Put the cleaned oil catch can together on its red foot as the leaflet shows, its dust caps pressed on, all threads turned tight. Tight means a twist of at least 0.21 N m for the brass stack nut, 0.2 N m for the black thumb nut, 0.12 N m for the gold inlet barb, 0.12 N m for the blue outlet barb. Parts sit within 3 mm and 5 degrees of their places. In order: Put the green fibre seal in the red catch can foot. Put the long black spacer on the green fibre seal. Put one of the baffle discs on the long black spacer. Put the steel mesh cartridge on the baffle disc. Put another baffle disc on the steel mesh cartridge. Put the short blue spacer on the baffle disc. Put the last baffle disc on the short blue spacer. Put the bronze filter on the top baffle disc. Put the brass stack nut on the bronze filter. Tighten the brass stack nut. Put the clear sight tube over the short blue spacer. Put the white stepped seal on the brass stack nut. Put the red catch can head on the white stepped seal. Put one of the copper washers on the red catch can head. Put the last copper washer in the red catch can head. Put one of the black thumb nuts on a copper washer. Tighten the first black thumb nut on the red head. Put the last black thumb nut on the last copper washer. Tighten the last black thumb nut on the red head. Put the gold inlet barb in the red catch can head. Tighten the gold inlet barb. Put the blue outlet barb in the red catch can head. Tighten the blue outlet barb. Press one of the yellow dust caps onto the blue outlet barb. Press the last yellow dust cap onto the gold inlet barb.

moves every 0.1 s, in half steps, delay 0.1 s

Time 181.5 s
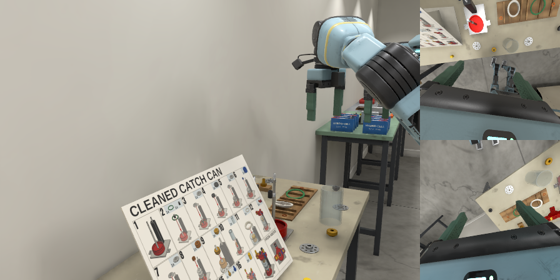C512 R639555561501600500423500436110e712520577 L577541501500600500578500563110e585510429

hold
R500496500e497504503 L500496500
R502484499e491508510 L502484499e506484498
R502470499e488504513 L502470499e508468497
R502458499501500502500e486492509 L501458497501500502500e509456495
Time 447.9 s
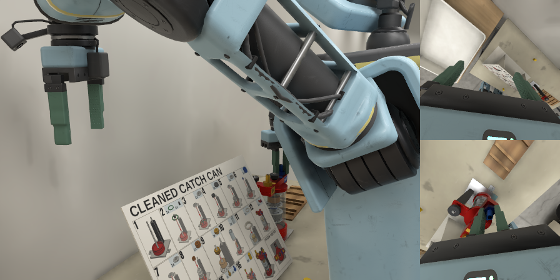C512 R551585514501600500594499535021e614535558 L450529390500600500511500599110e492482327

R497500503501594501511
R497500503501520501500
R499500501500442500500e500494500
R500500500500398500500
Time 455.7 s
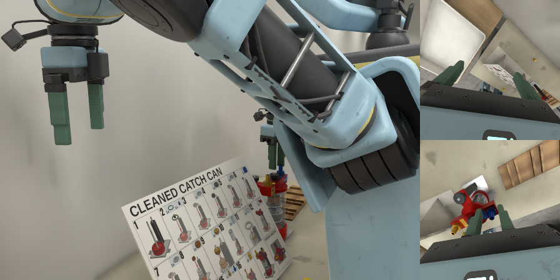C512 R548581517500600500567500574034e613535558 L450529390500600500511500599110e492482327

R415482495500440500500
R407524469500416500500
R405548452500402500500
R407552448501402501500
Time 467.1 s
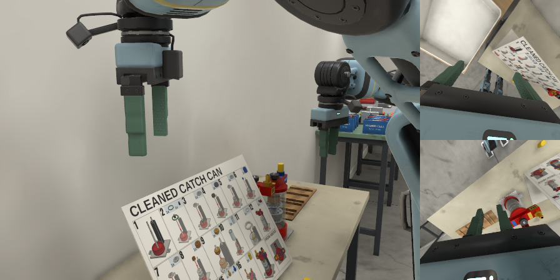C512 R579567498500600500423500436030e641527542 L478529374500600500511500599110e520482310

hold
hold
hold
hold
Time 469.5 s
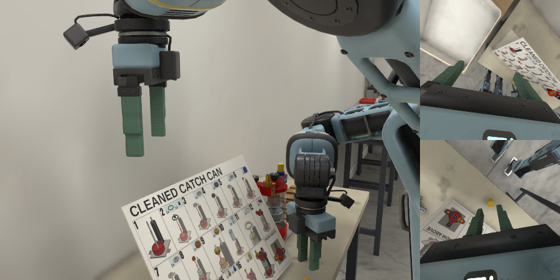C512 R552615438501600500540500408030e578553510 L478529374500600500511500599110e520482310

R500500500
hold
R500502500
R501516501
R500532503499500499500
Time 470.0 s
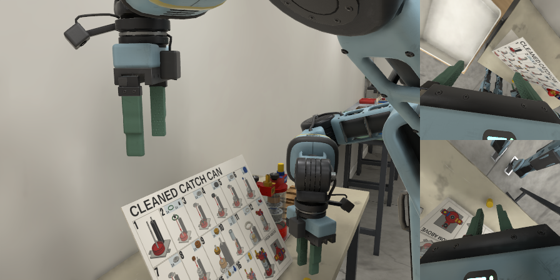C512 R552616437500600500541500409030e578554510 L478529374500600500511500599110e520482310

R499538501
R500534500
R501528499
R500524500
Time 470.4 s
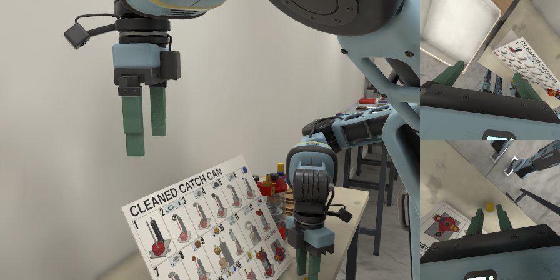C512 R552623437501600500541500409030e579557510 L478529374500600500511500599110e520482310

R500516500
hold
hold
R500500500500500500480
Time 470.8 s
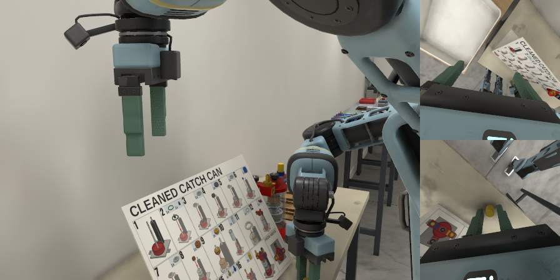C512 R552627437501600500541500409030e579559509 L478529374500600500511500599110e520482310

hold
hold
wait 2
R500498500500500500493
hold
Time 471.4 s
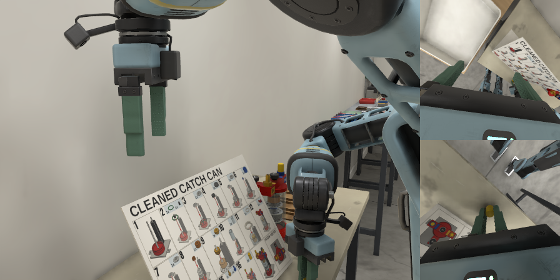C512 R552627437501600500541500409017e579559509 L478529374500600500511500599110e520482310

hold
hold
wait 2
R500474500
R500444500
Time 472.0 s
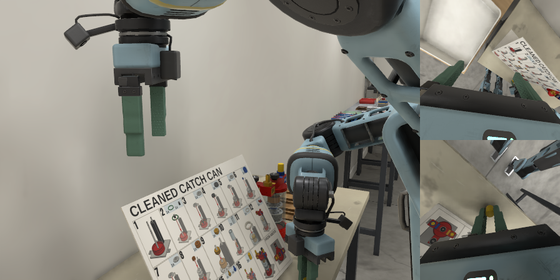C512 R553626437501600500541500409017e579559509 L478529374500600500511500599110e520482310

R499412501
R498392507500502500500
R492384527500508500500
R487392548501514499500
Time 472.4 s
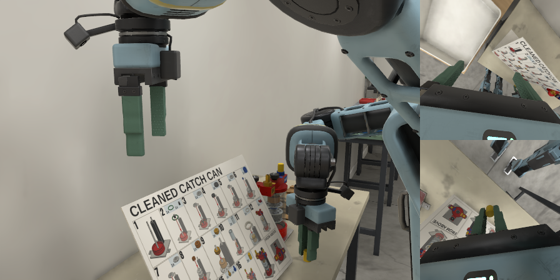C512 R552606439500600500540500408017e578550511 L478529374500600500511500599110e520482310

R481410573501520499500
R475428593500526500500
R473442605500528500500
R471446610500530500500
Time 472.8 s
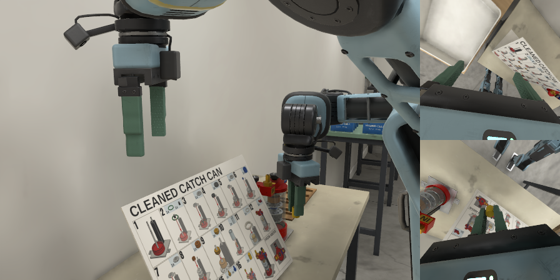C512 R547588455500600500525500403017e584538521 L478529374500600500511500599110e520482310

R470448608500530500500
R468446609500530500500
R471448607501530499500
R474454601501528499500
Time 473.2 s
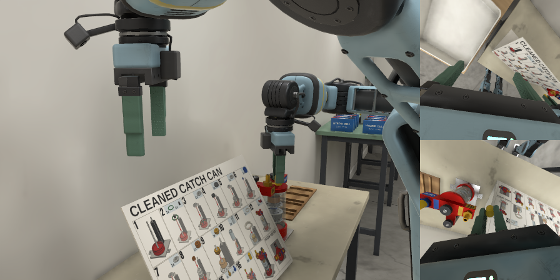C512 R541576479500600499503499400017e596532530 L478529374500600500511500599110e520482310

R482486569500520500500
R490516537501510501500
R497522514
hold
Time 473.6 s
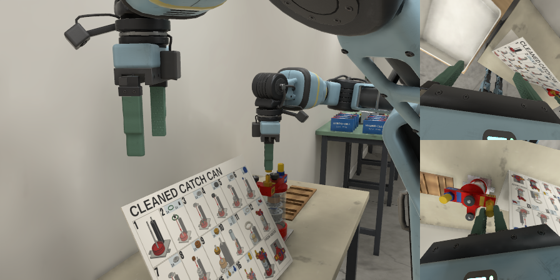C512 R538575492501600500490500400017e602530534 L478529374500600500511500599110e520482310

R499502499500500500500
hold
hold
R499504499
R499506499
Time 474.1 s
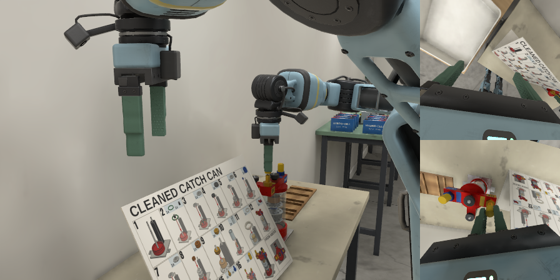C512 R537575492501600500490500400017e602530534 L478529374500600500511500599110e520482310

R499510499
R500512500
hold
hold
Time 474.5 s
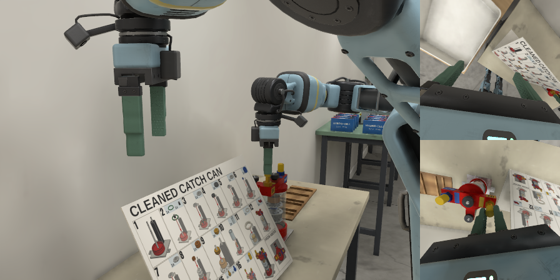C512 R537577491501600500490500400017e602531533 L478529374500600500511500599110e520482310

hold
R500512500
R500524500
R500526500
R500522500
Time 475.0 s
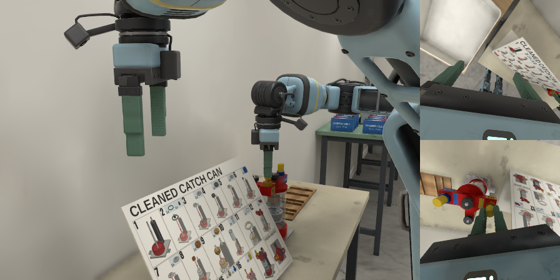C512 R537580491501600500490500400017e602533534 L478529374500600500511500599110e520482310

R500520500
R500526500
R500526500
hold
